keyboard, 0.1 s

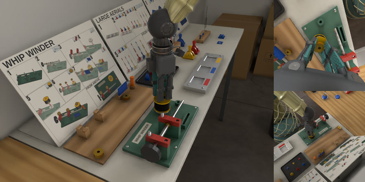R 62 443 662, 0 100 -1, 29 -1 -96, 25. Camera 537, -3 55 84, 100 5 0

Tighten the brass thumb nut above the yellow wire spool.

> z11
